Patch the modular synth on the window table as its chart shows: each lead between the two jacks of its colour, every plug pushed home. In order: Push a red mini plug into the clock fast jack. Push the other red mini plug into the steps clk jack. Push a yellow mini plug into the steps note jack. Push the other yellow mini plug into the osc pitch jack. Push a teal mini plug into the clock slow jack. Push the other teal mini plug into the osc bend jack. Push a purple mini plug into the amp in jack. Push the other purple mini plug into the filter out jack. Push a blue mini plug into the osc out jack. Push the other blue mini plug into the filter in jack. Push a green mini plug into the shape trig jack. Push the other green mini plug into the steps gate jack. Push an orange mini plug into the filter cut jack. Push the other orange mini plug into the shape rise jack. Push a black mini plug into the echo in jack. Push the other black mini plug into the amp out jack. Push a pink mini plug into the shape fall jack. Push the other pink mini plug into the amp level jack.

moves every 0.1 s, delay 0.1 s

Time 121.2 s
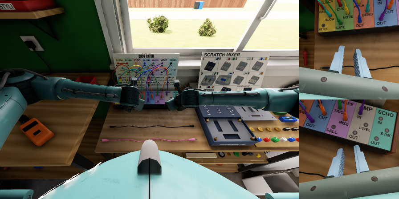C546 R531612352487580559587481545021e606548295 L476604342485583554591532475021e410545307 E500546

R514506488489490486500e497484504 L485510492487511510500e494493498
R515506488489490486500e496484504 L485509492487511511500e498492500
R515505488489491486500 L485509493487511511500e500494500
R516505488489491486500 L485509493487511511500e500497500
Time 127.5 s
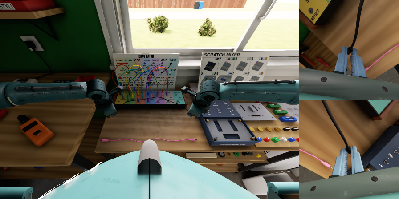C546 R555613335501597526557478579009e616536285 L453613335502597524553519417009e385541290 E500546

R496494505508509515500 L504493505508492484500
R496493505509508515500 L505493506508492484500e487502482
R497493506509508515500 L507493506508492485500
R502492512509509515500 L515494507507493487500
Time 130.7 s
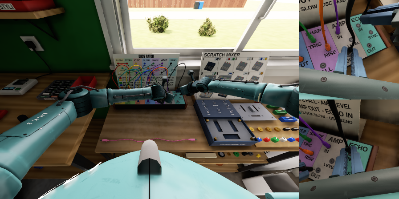C546 R547617386465570562587500550009e606548294 L531616368541571558582500442009e439563310 E500546

R500507500 L501508500
R500507500 L500507500
R500506500 L500506499
R500504500
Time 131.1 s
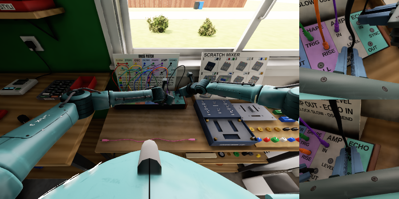C546 R547619386465570562587500549009e605550295 L531619368541570558581500442009e440565310 E500546

L500503500
hold
hold
R500507500 L499506500
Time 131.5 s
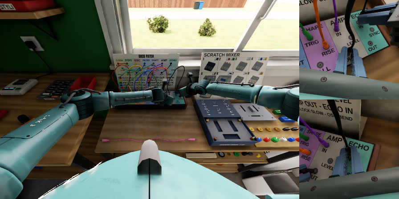C546 R547620386465570562587500549009e605551295 L532619368541570558582500442009e440565310 E500546

R500511499 L499511500
R501514499 L499514500
R501514498 L498513499
R501515498 L498515499
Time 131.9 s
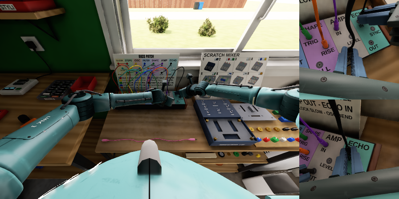C546 R547621387464569563587500549009e605552296 L532621369542569559581500442009e440567310 E500546

R502517498 L499517498
L499516499
R501511499 L499511499
R501506499 L499505500
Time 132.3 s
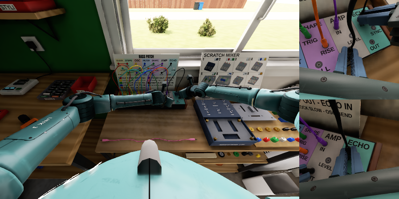C546 R547622387464568563587500550009e605553296 L532622369542569559581500442009e440568309 E500546

R500500500 L499500500
R500499500 L499498500
hold
hold
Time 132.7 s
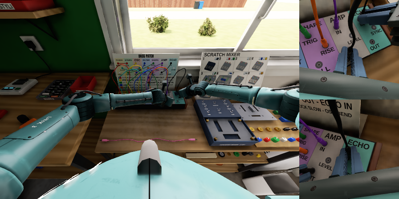C546 R547622386465570562587500549009e604552295 L532622368541571558581500442009e440567309 E500546

hold
hold
R500498500
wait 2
R500498500501500500510 L499498500500499500510
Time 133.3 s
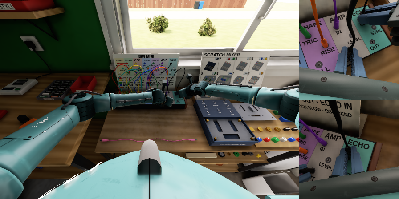C546 R547622386465571561587500549009e604552295 L532622368541571558581500442009e440567309 E500546

R500498500501500500508e500496501 L499498500500499500508
Le500496502
hold
R501500498 L499499499
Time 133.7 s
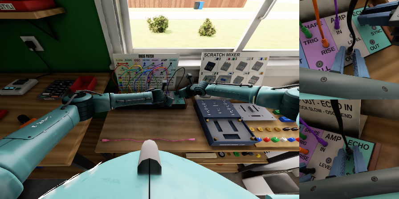C546 R547621386465570562587500549017e604551295 L531621368541571558582500443017e440566309 E500546

R502497495 L498497495
R506493490 L493492491
R511488482499499499500 L489487484499501501500
R516485474498498497500 L483483478498503504500
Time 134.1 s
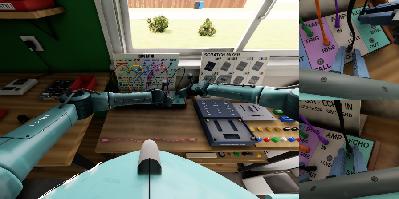C546 R548620384465570562587500550017e607550294 L530620366541571558582500443017e438565309 E500546

R520482466496496494500 L479480473496505507500
R523481460495495492500 L473484472494506510504
R524480457495494491500 L468491472493507513500e477476502
R523483457494493490504 L464499473492509515500
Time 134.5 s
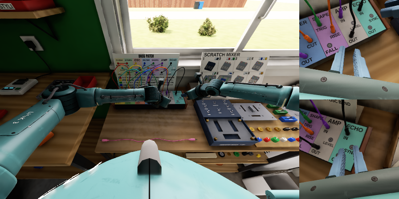C546 R556613371468575557584496553017e617544284 L521613356537577552578504438021e428559310 E500546

R519487460493493490500 L461504474491509516500
R511494464492492488500 L459507475491509516500
R504502468492491487500e502490496 L459507474491509516500e488492497
R498507472491490485500 L459507474491510516500e482485496
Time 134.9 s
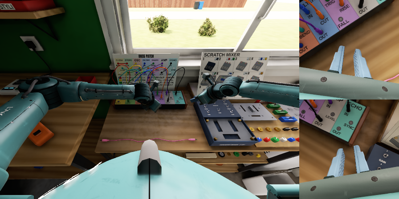C546 R563607354474584547578489562021e624538273 L506613345525588539568513428021e418552310 E500546

R496509474491490485500 L459506475491510515500e483482496
R495509474491490485500 L458506476491509515500
R495510473491490485500 L458506475491509516500
R495509474491490485500 L458506474491510516500
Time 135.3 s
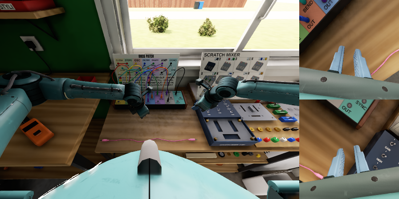C546 R562611343487593534565482574021e622535276 L488616335509596526554517418021e411546308 E500546

R496508475491490485500 L458505475491510516500
R496508475491490485500 L458505475491509517500
R496508475491490485500 L459505476491509517500
R496508475491491485500 L459505476491509516500
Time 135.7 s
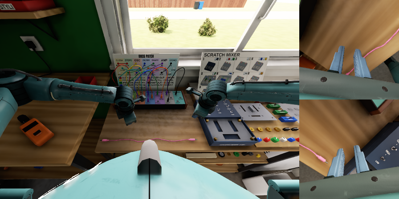C546 R560614332504598521549480585021e618534283 L471618325490598515538518409021e405543305 E500546

R496507475491491485500 L458504476491509516500e491494495
R496507474491490485500e478496522 L458504476491509516500e491494495
R496507475491490485500 L459503476491509516500e491495495
R496507475492490485500 L463506478492509515500e496499497
